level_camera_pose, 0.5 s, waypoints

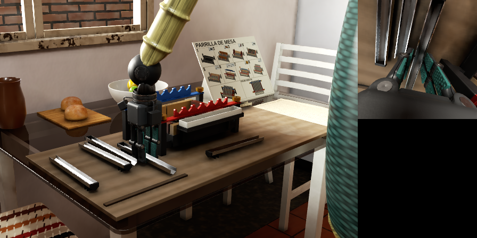R -86 451 1128, -1 100 1, 74 -1 67, 29. Base. Camera 515, 0 30 95, 100 -2 0
R478613532499600501574499567029 B500500500

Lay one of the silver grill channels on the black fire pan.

R478613532499600502575499566001
